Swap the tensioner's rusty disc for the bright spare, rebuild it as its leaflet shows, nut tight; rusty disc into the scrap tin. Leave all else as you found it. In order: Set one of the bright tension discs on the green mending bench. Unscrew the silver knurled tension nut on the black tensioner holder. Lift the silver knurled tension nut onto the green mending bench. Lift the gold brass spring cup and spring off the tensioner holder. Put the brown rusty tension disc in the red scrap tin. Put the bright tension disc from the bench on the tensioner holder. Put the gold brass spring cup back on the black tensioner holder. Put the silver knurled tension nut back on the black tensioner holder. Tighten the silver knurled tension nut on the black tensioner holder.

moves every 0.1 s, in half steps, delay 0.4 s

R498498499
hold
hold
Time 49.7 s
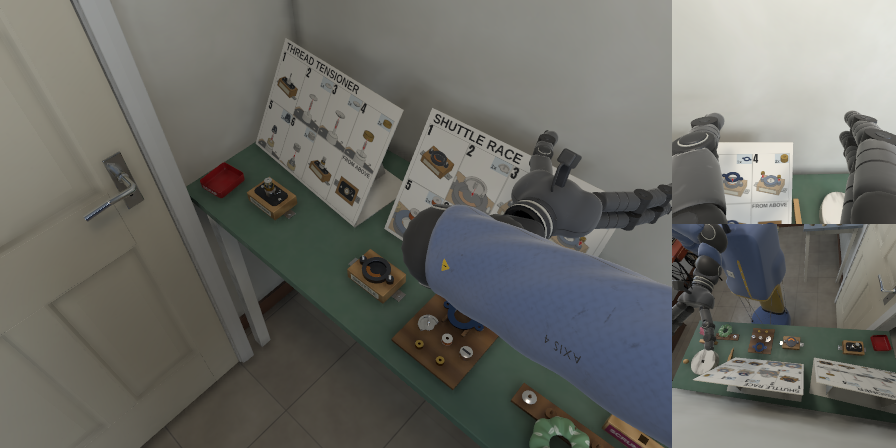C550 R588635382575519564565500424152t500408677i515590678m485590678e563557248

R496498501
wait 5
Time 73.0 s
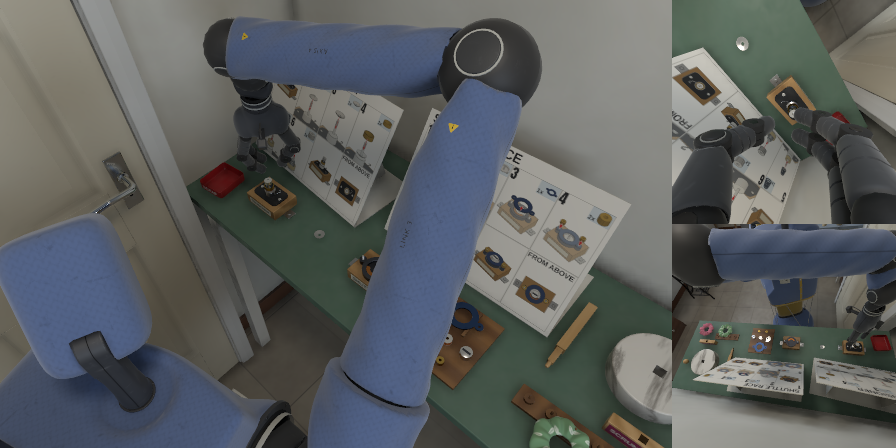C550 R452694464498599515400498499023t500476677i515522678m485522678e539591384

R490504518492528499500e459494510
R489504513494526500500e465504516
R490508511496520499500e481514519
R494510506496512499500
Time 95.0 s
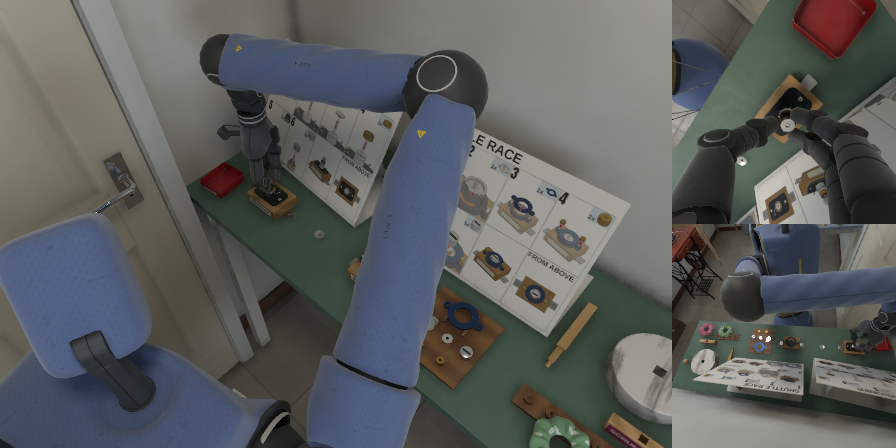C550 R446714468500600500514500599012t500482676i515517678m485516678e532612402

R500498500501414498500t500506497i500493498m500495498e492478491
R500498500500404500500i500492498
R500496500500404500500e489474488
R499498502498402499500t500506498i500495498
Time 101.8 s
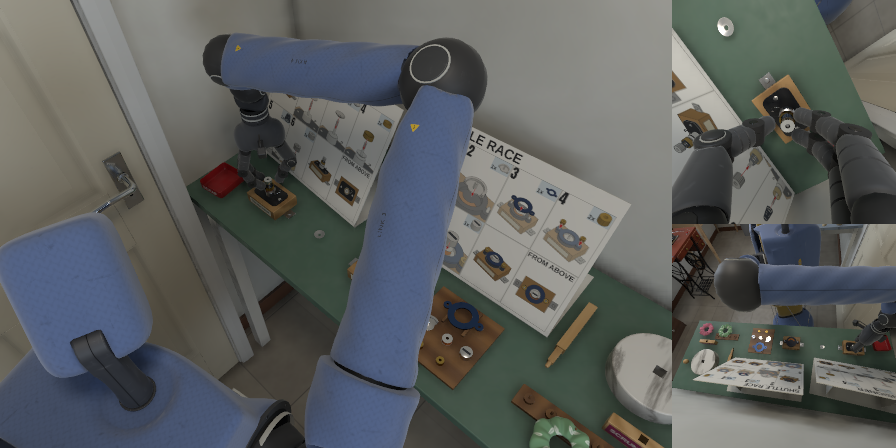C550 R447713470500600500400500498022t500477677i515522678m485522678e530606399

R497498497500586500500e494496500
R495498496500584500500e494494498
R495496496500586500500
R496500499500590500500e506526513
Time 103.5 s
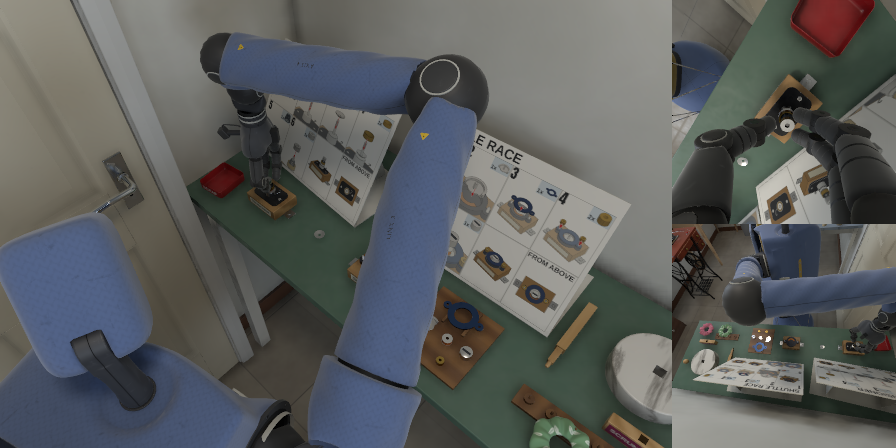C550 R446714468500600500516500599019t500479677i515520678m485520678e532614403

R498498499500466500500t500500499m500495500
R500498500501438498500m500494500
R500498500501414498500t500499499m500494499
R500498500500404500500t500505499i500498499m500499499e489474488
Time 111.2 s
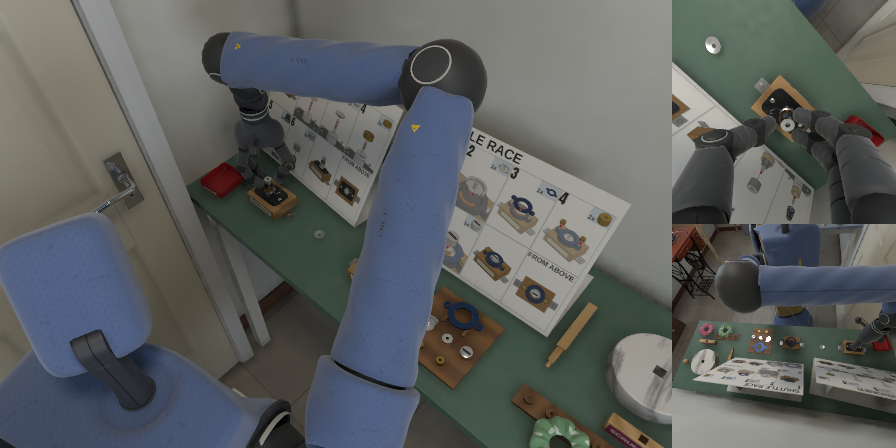C550 R447713469500600500401500510020t500478677i515521678m485521678e530606400

R498498499500480500500t500500499i500495500m500499500
R496498501500464500500t500504498i500499499m500497498
R496498501500438500500t500508497i500497498m500495498
R497498501501414498500t500510497i500496498m500495498e481474488
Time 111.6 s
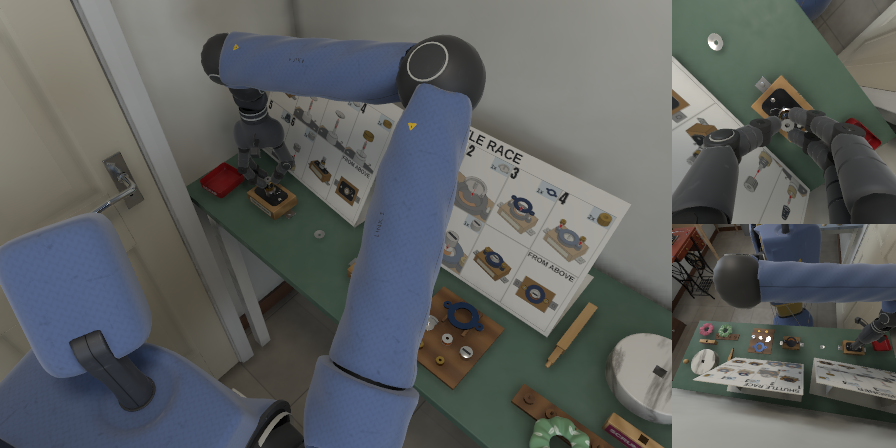C550 R447713469500600500400500505007t500485677i515515678m485516679e529604399

R496498501501402498500t500510496i500495498m500495498
R493498502500398500500e475468486
R494498500500400500500
R494498500500402500500
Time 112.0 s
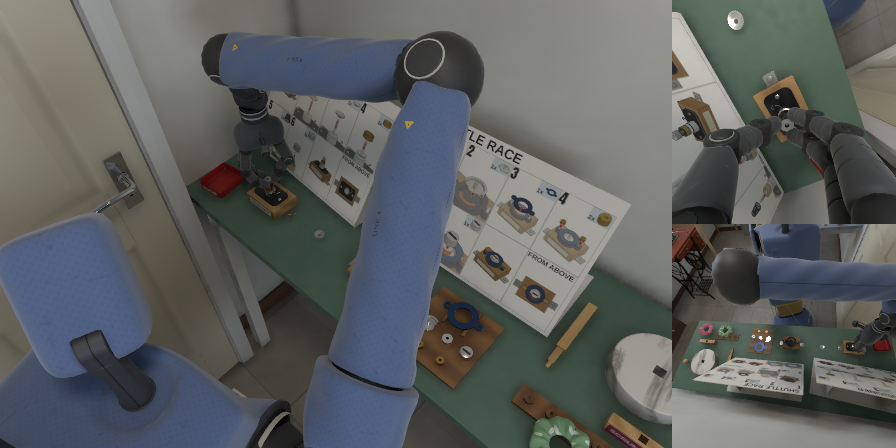C550 R447713470500600500405500469006t500486677i515514678m485514678e528602398

R492498498500400500500e471470485
R492498498500400500500
R493498496500400500500
R493498496500396500500
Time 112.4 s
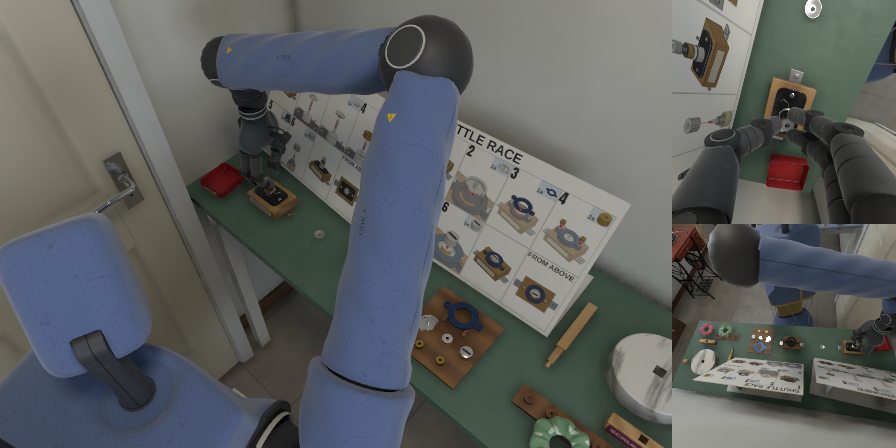C550 R447713470500600500453500412005t500486677i515514678m485514678e523595394

R493498496501394498500e462466480
R494498494501396498500e459466478
R496498494500394500500e461468477
R497498495498394499500
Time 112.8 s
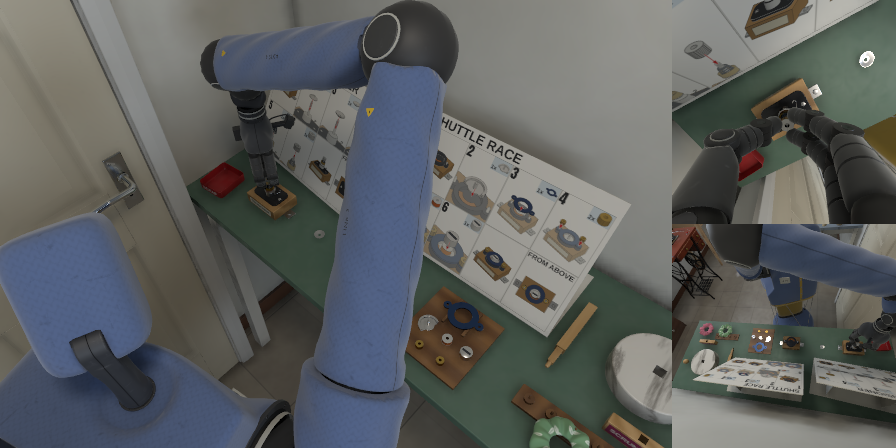C550 R446713471500600500528500404005t500486677i515513678m485514678e516588390

R498498493500394500500
R498498493500394500500
R500498494500396500500
R499500496498398499500
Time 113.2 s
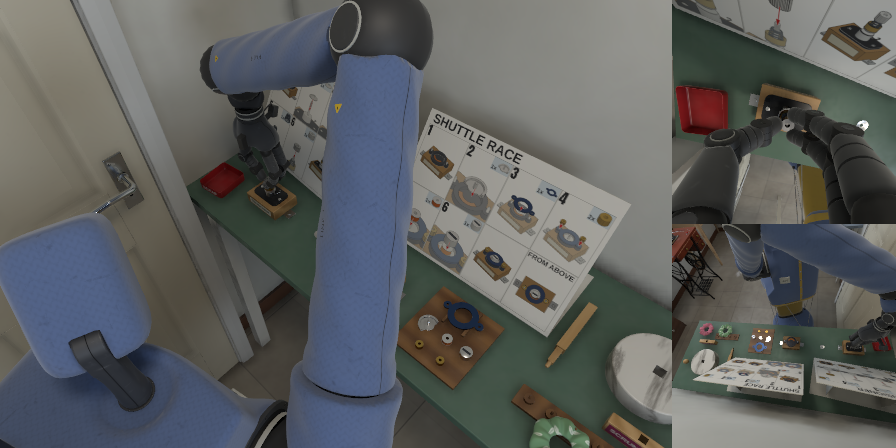C550 R445713470500600500588500453005t500487677i515514678m485514678e508580385

R501498496498396499500e452478478
R501498496500394500500
R501498496500394500500
R503498497500396500500
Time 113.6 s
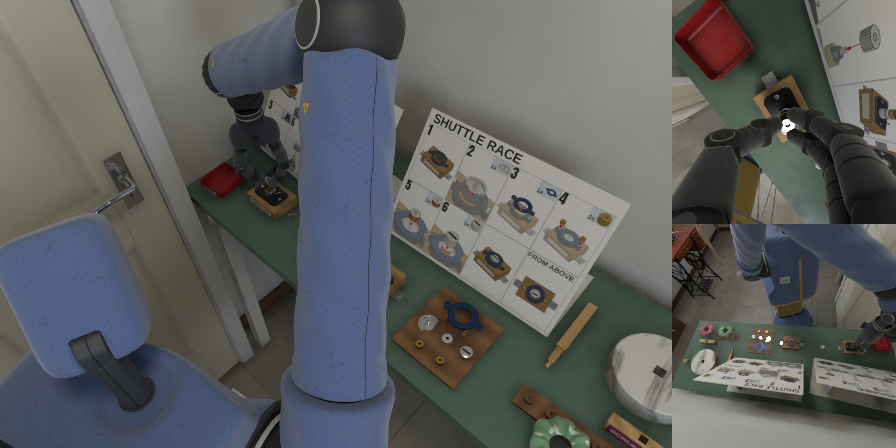C550 R445713469500600500595499531005t500487676i515514678m485514678e499573380

R503498499500424500500
R500496500500466500500e496500501
R500494500
R500492500t500506498
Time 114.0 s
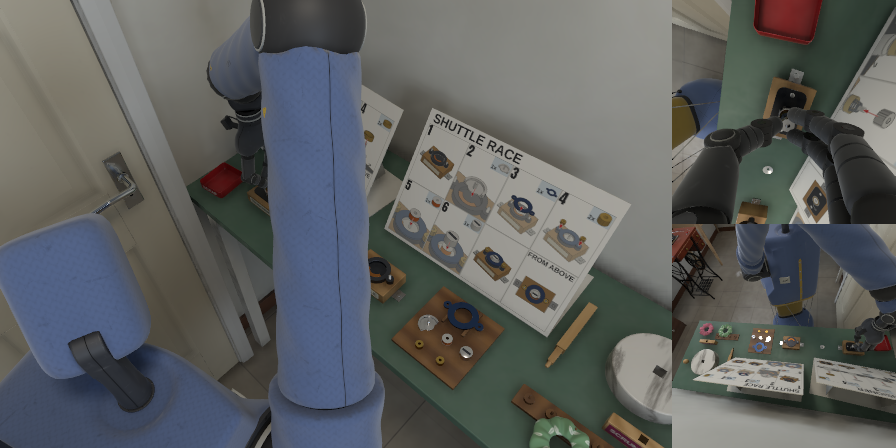C550 R446712468500600500544500590005t500487676i515514678m485515678e488568374

Rt500507497
Rt500508497i500494498
Rt500506498i500496498m500496499
hold
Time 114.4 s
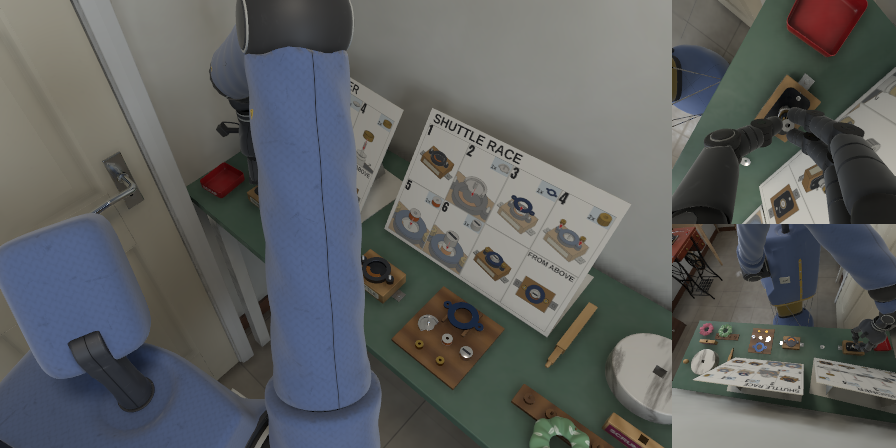C550 R446712468500600500520500598005t500487676i515514678m485515678e485567373

hold
hold
hold
R499496497
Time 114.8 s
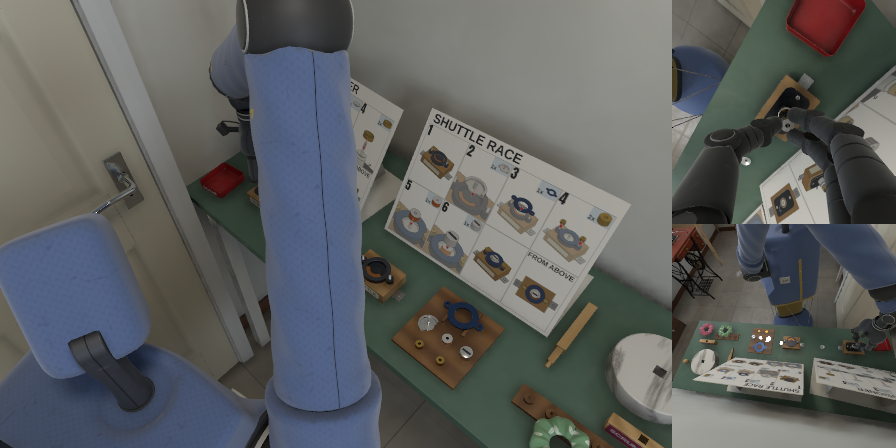C550 R446712468500600500521500598005t500486677i515514678m485515678e485567372

hold
hold
hold
R499472496500504500500
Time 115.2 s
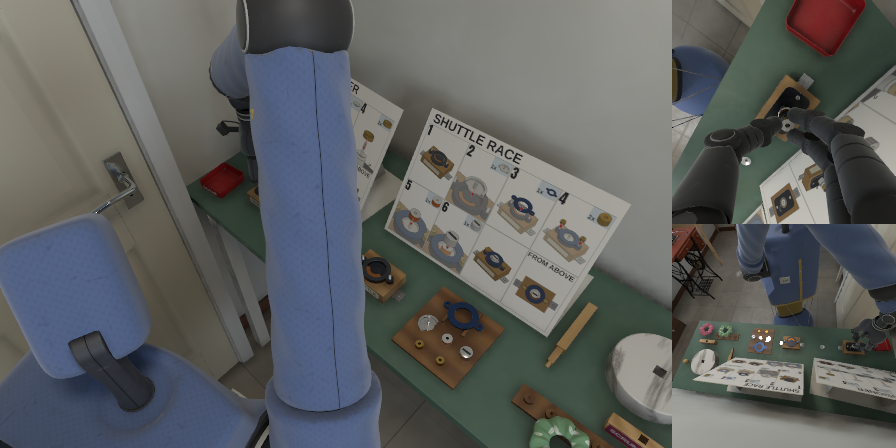C550 R446712468500600500521500598005t500486677i515514677m485515678e485567372

R501452490502512501500
R510458476508534502500e548482474
R519480462513558506500e596492482
R526494452516574509500e615498482
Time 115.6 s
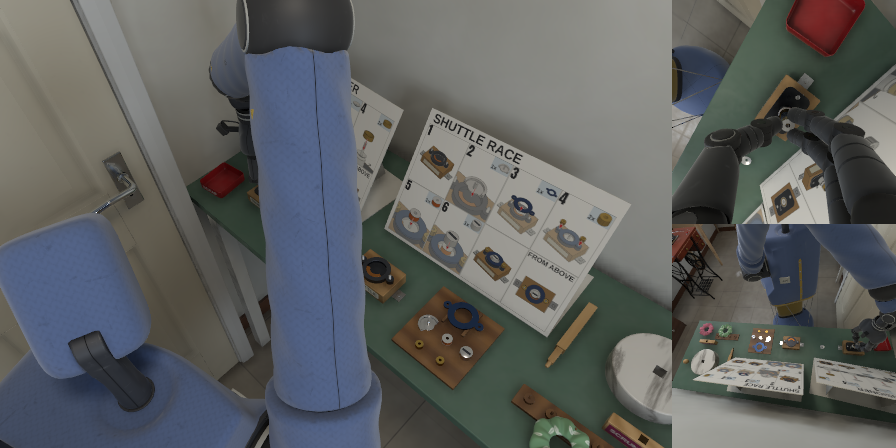C550 R446711468500600500521500598005t500487677i515514677m485515678e485566372

R529502448515584511500i500495498m500495498e602500476
R529506442515590513500t500507497i500494498m500494498
R528508440512590516500t500508497
R531514436507590519500e583508478
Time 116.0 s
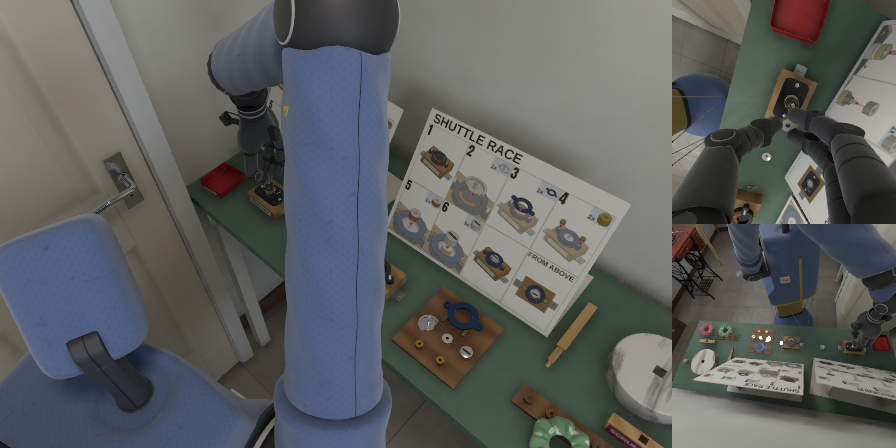C550 R449704463498600508552494585005t500487677i515514677m485515678e496563366

R533520435500592519500e571512483
R536528434491590514500e558518496
R537536432484590512500e553524506
R536540434479582508500e544524514
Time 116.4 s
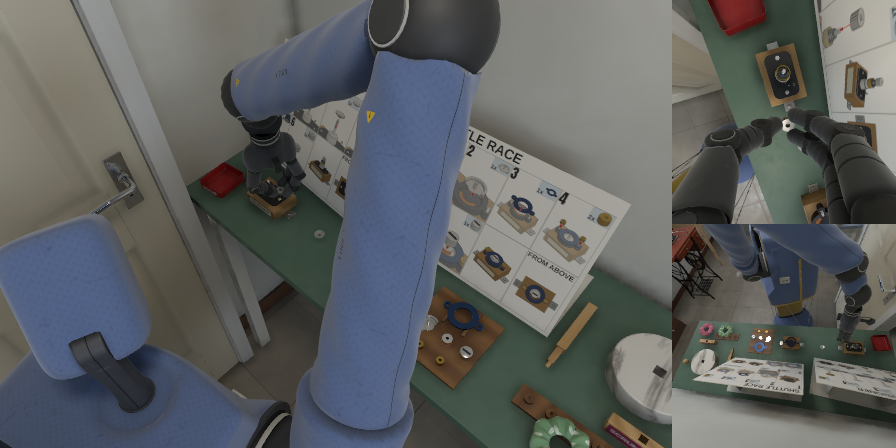C550 R456706450496598519594497533005t500487677i515514677m485515678e518563359

R535540438475574505500e536526520
R527538450479560502500e524526523
R518536464484544497500
R509536478490526497500
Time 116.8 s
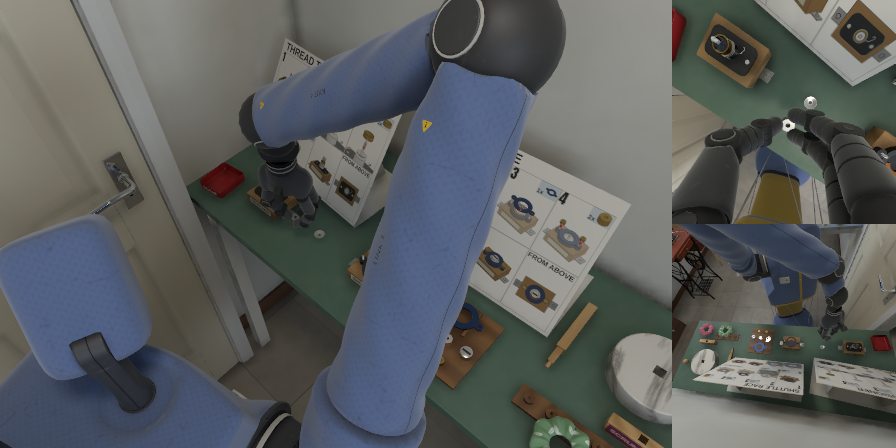C550 R464713435498599514594507466005t500487677i515514678m485515678e532566357

R503536490494510498500
R499530496498502499500t500505498i500496499m500495498
R498522499
R496514499
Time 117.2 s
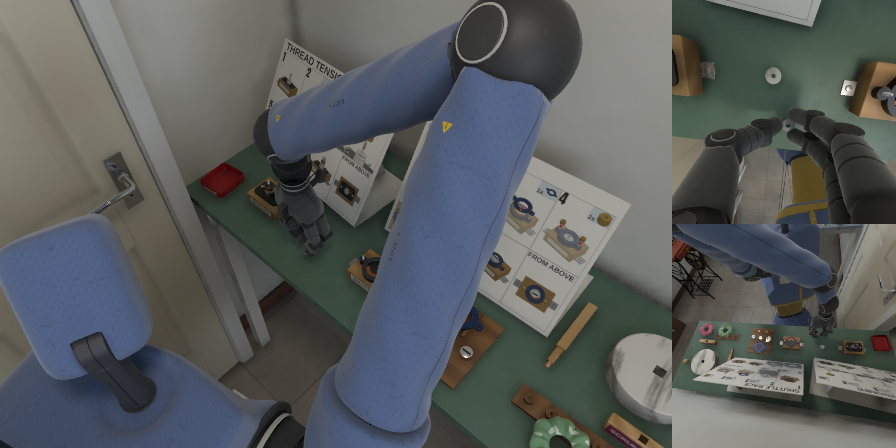C550 R470722425500600501573501431005t500487677i515514678m485515678e538571361

R496508499
hold
R498500499
hold
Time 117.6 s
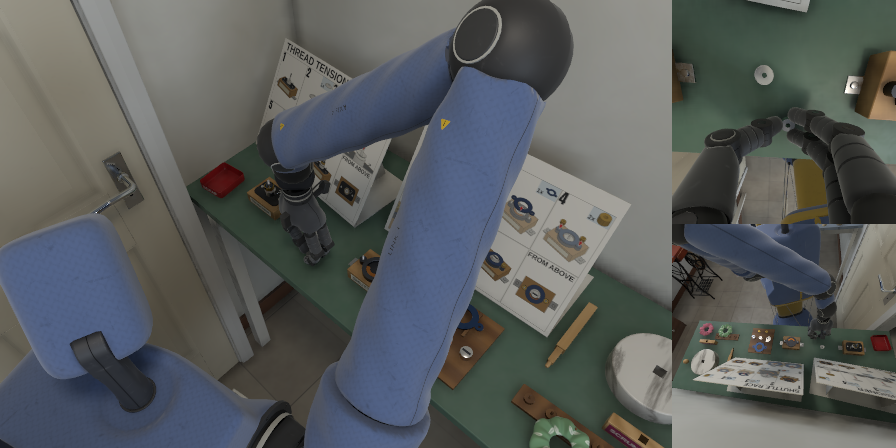C550 R471728424500600500571500430005t500487677i515514678m485515678e538575365

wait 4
R498500499
R498502499
hold
R498498499
hold
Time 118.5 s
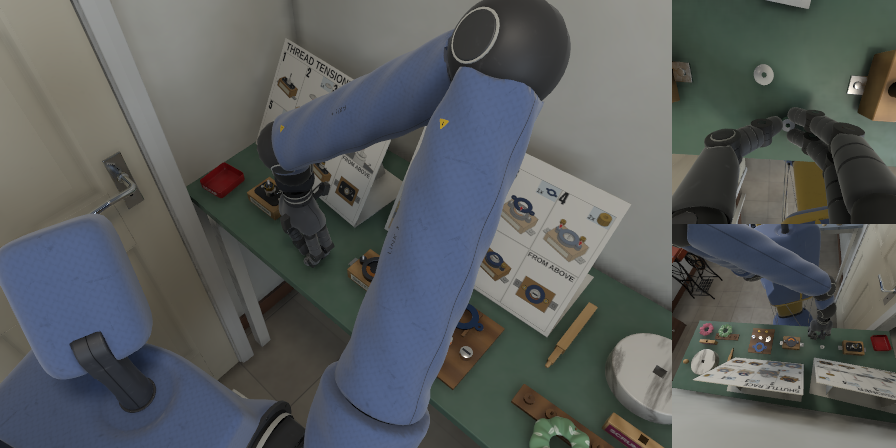C550 R470729424500600500571500430005t500487677i515514678m485515678e538575367

R496498499
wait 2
R498498499
Rt500504498m500496498
Rt500502499i500498499m500498499
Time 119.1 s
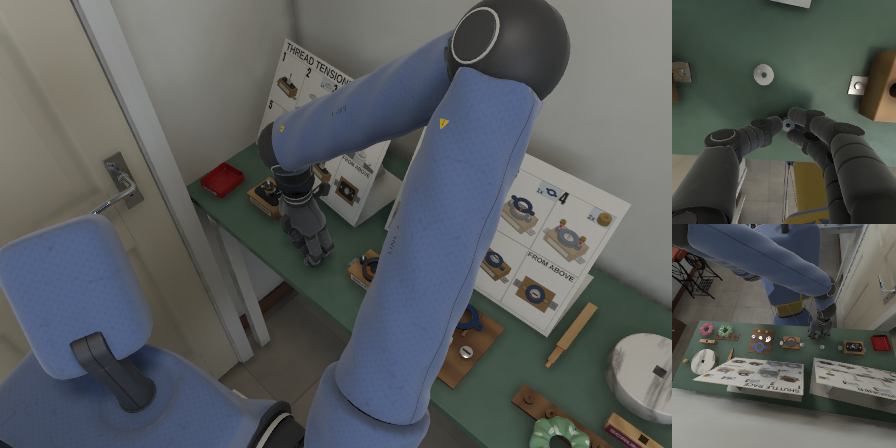C550 R470730424500600500571500430005t500487677i515514678m485515678e538576367

Rt500499500i500501500m500501500
Rt500498500i500502500m500502500
Rt500497500i500503500m500503500
Rt500496500i500504500m500504500
Rt500490500i500508500m500508500
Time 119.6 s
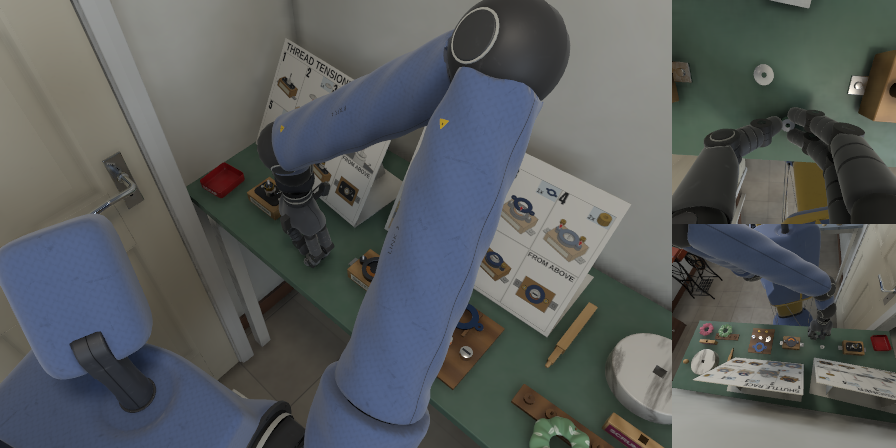C550 R470729424500600500571500430006t500486677i515514678m485515678e538576367

Rt500492500i500505500m500504500
Rt500495500
hold
hold
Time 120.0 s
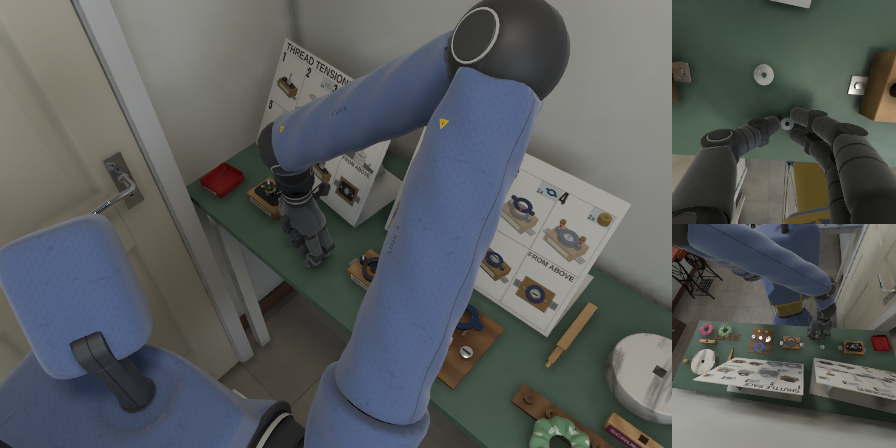C550 R470729424500600500571500430014t500482677i515518678m485519678e538576367

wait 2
R496480499
R496458499
R497444497
R498442499
R500452500e501480471
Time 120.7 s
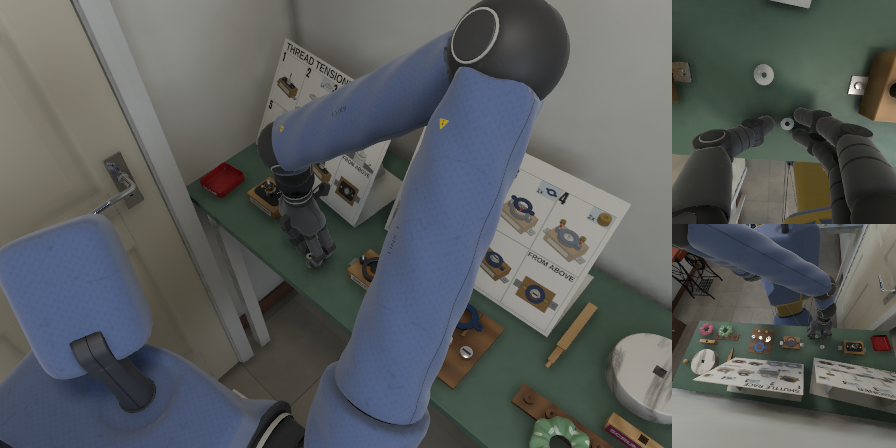C550 R470730424500600500571500430024t500476677i515522678m485522678e538576367

R498466499e498486480
R496480501e499494489
Re503500499
R498498499
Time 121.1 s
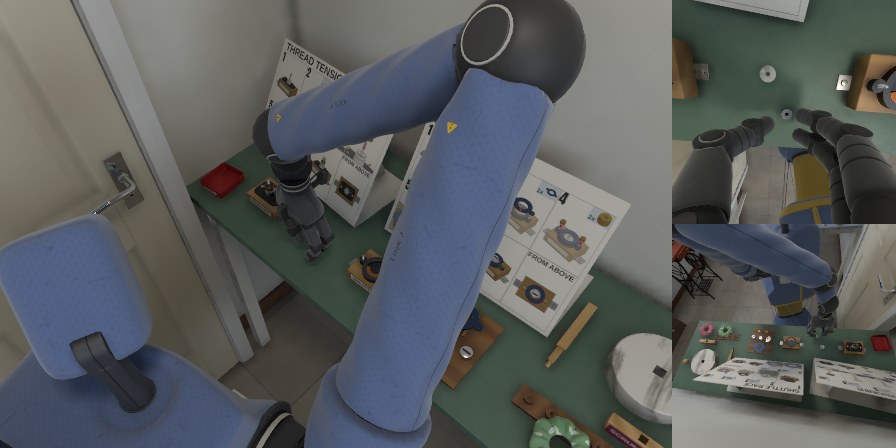C550 R470719424500600501571500430024t500476677i515522678m485522678e539571360

hold
hold
hold
Rt500498501i500502501m500502501
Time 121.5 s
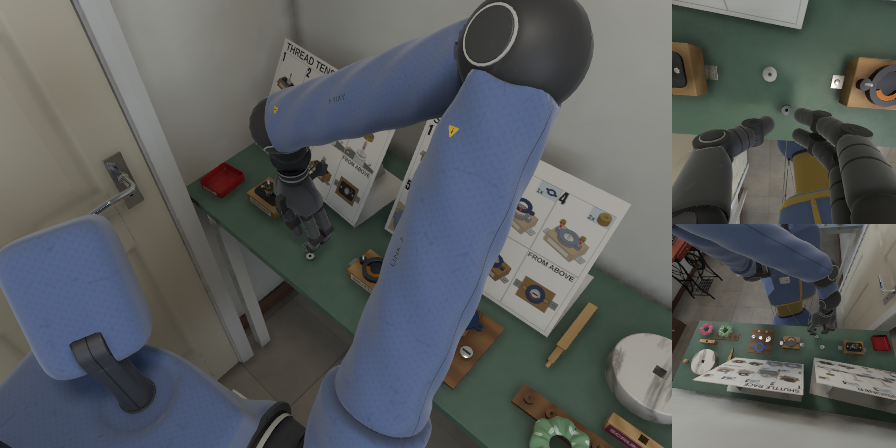C550 R470715424500600500571500430024t500476677i515522678m485522678e539569357

Rt500485505i500516504m500515504
Rt500463507i500539506m500539506
Rt500445502i500551502m500551502
Rt500452496i500547497m500547497
Rt500469493i500533494m500533494
Rt500485494m500518495
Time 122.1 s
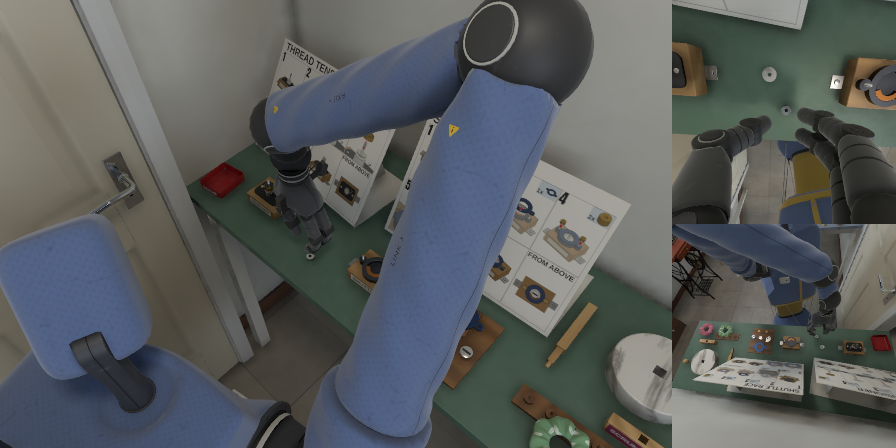C550 R470715424500600500571500430042t500467680i515531681m485531681e539569357

Rt500493497
hold
R495496503502500501500t500506500i500494500m500494500
R493494508506500502500t500513500i500489499m500488500
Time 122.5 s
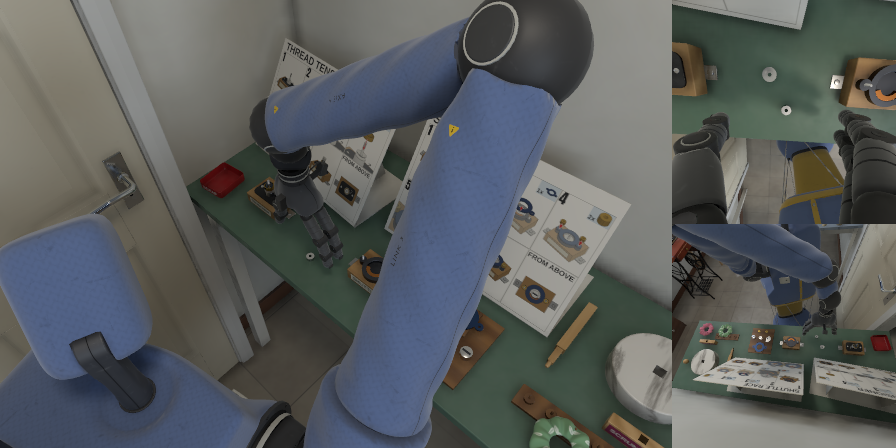C550 R470715424500600500571500430151t500412678i515586680m485586680e539569357

R490490511508502501500t500512500i500490499m500489500
R489490513508502501500t500509499i500491499m500490499
R487488515510500501500t500506500i500489500m500490500
R486488517511500504500t500506500i500488500m500489500
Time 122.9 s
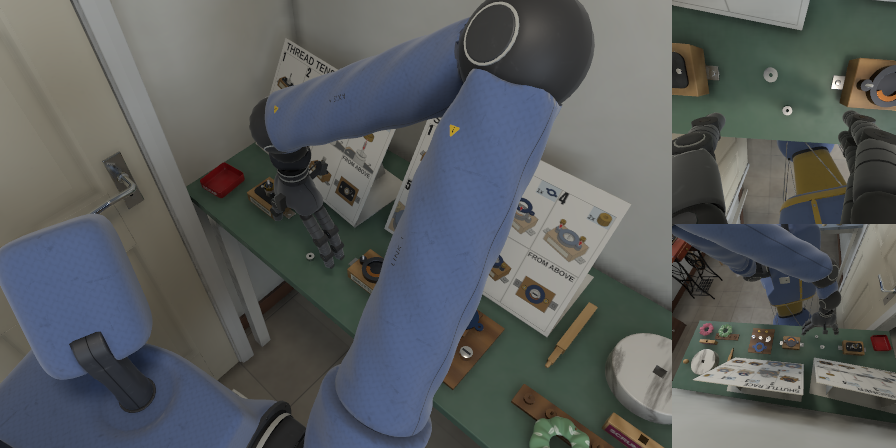C550 R470714425500600501571501430151t500412677i515586679m485586679e539569357

R485486520512500502500t500506500i500488500m500489500
R486486523514500502500t500507500i500489500m500489500
R484486524516500503500t500507500i500488500m500489500
R483484522514500502500t500508500i500488500m500489500e500496494
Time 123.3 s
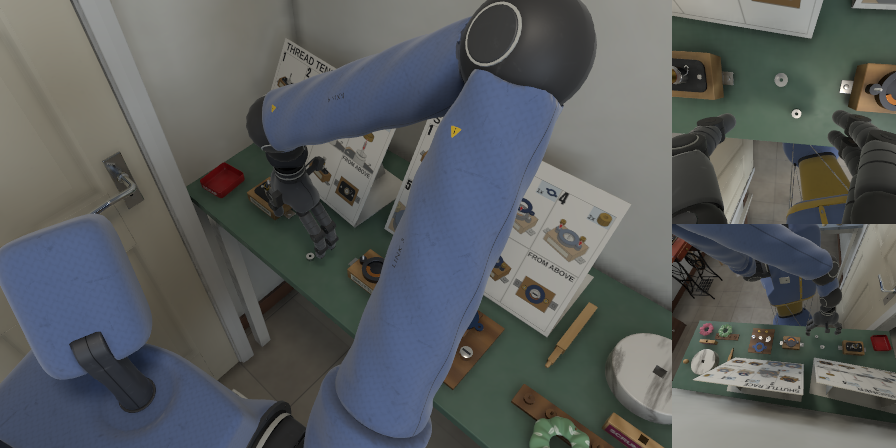C550 R468712429499600508571507430124t500425677i515571678m485572678e539569356

R481484526514500502500t500508500i500488500m500489500e495496496
R480484529514500502500t500509500i500488495m500489497e495498503
R479486531512500502500t500509500i500488490m500488492e496502507
R479486531510500501500t500509500i500487483m500488487e493502508
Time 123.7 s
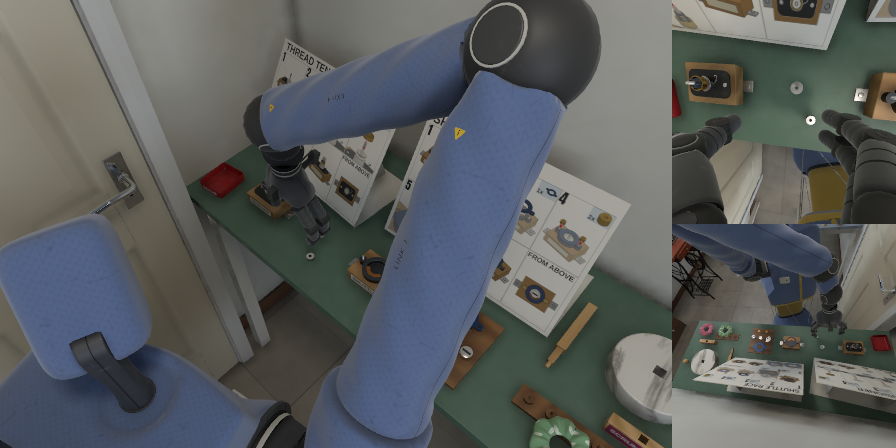C550 R465710434497598518570515430102t500433677i515557678m485558678e540568355

R479486531510500503500t500509500i500489487m500488485e491502508
R477486533506500502500t500511493i500490492m500489490e489502515
R476488534t500512488i500497498m500490495e482506524
R478490537498500499500t500512484i500495499m500498498e479508527
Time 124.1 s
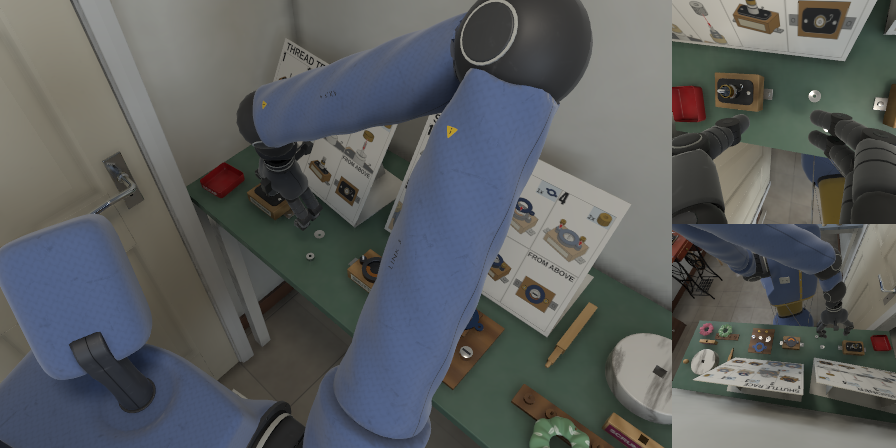C550 R461707441496596527570522432075t500444677i515540671m485542673e537567355

R478492537494500498500t500512488m500496499e474510527
R478492535492500498500t500509493m500498500e472510529
R477494533492500499500t500507498e471510531
R479496531490500499500t500494505i500499500
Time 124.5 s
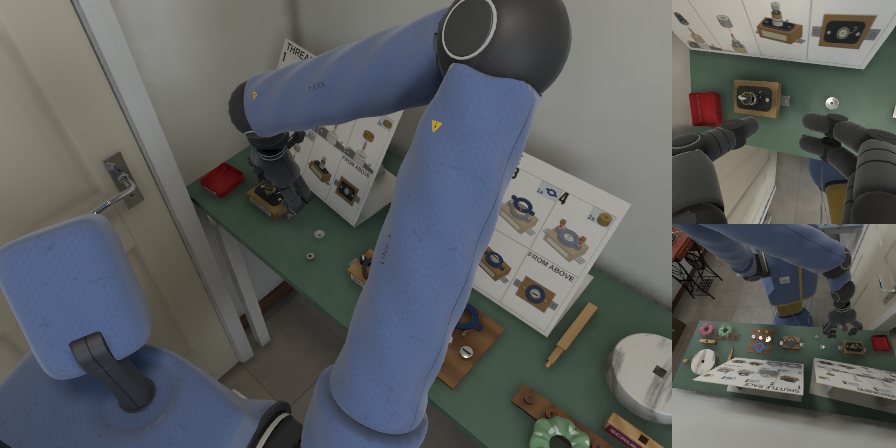C550 R457704449495595530570525433048t500459668i515530660m485529661e534567358

R483498528486500498500t500495503i500497499m500498499
R483496528486500498500t500503499i500499500m500499500
R481498527486500498500
R484500524489500496500m500501500
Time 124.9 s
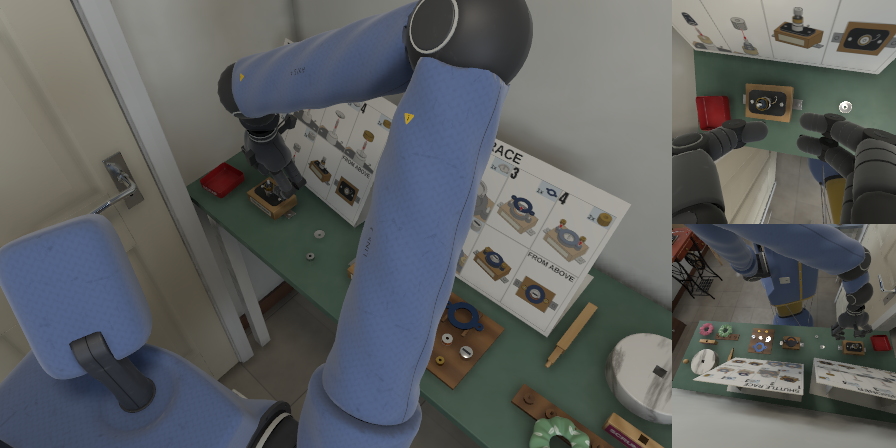C550 R453703457496597523570520431034t500470659i515527660m485527660e527569364

R485504520490500497500
R486504519490500499500
R486506519490500499500i500501500
R488506517492500498500
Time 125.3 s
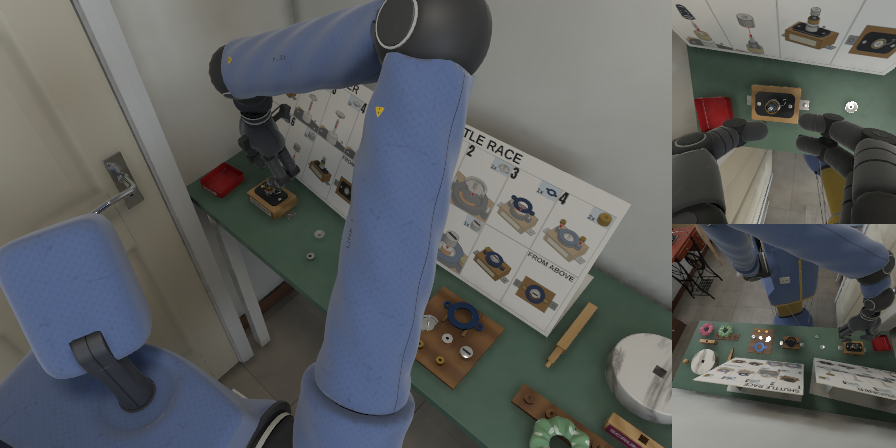C550 R450703463497599513570511430033t500470659i515526660m485526660e520571371

R489512513492500498500
R493516510
R494518506496500499500
R494518504
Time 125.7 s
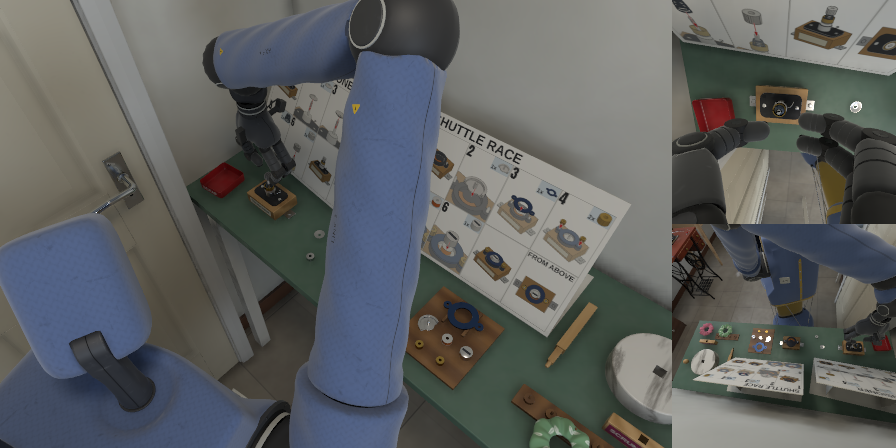C550 R447705467498600505570505429032t500472659i515526660m485527660e513574377

R494520504498500499500
R497522503
R498522499
R499522497
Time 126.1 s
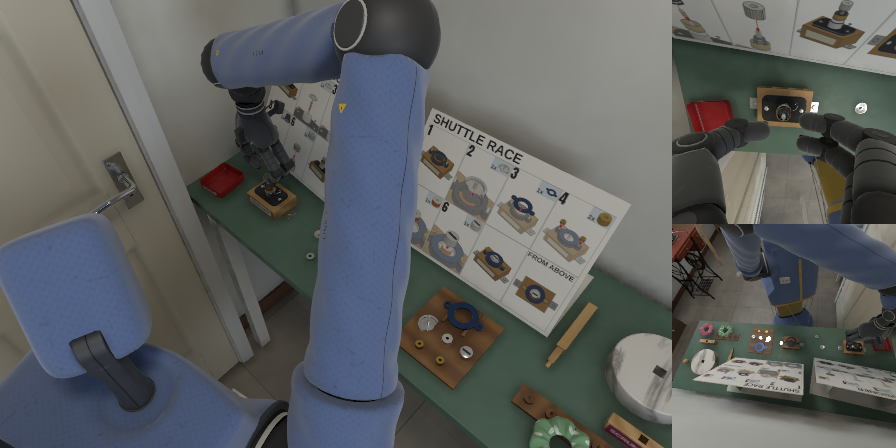C550 R446709469499600501571501429032t500472659i515527660m485527660e509577382

R498522499
R498518499
R498516499e495508509
R498512499
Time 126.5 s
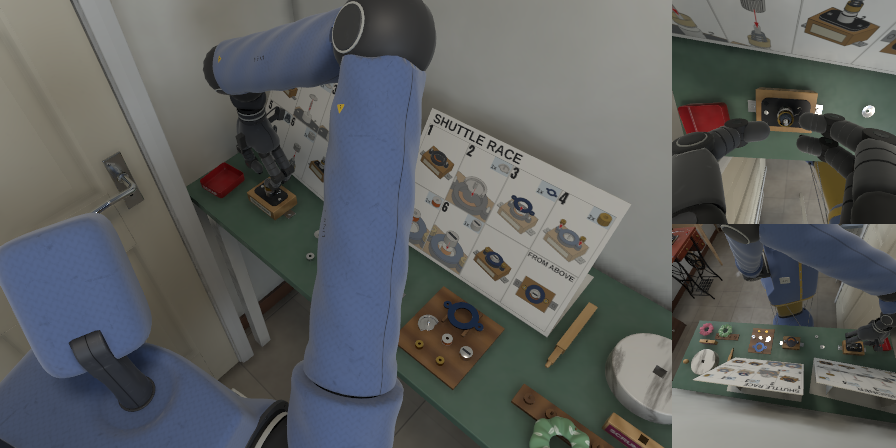C550 R446714470500600500571500429032t500472659i515527660m485527660e508580385

R496510499
R498510499
R498508499
hold
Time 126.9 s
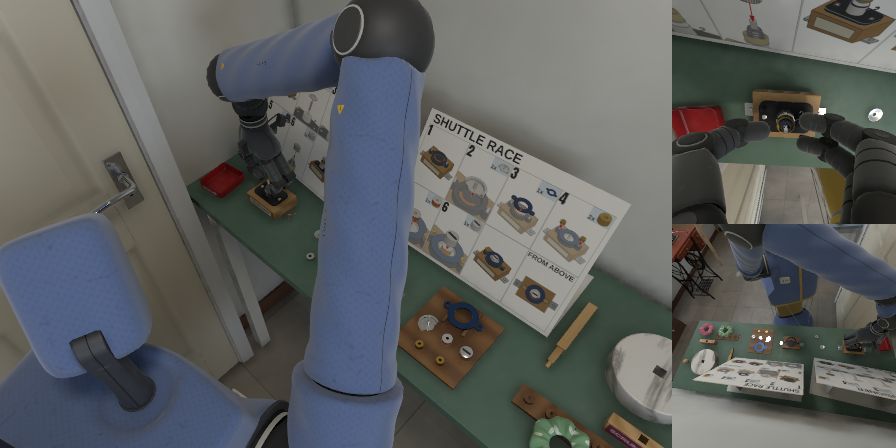C550 R446718470500600500571500429032t500472659i515527660m485527660e508582387

hold
R499498497
hold
hold
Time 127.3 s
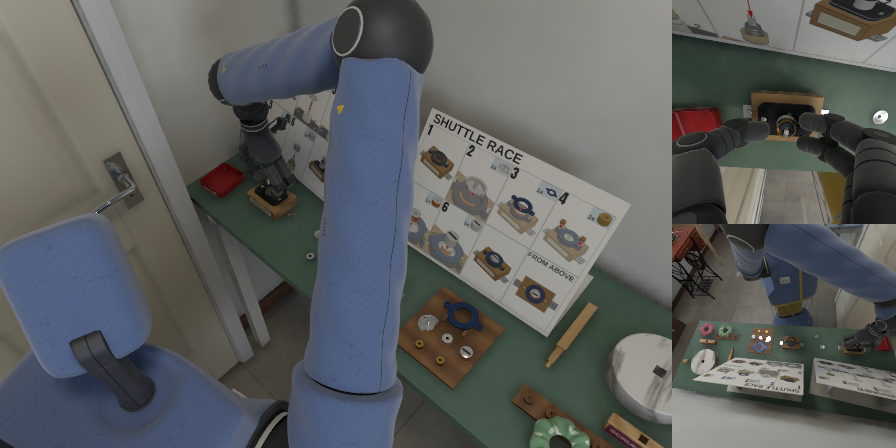C550 R446721470500600500571500429032t500472659i515527660m485527660e508583388

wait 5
R499498497
hold
hold
Rt500503499i500498500m500498500
Rt500505499i500495500m500495500
R500498500t500505500
Ri500495500m500495500
Rt500502500i500495500m500495500
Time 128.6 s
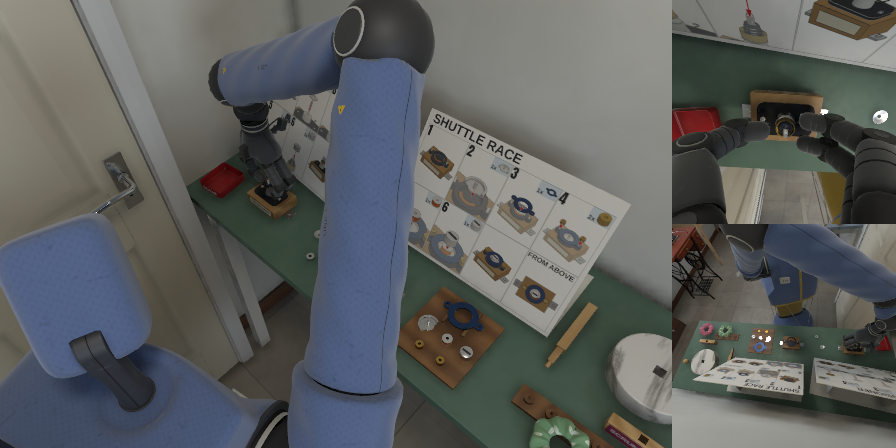C550 R446721470500600500571500429032t500472659i515527660m485527660e509583388

Rt500502500i500495500m500495500
Rt500503500i500495500m500495500
Rt500504500i500495500m500495500
Rt500504500i500495500m500495500
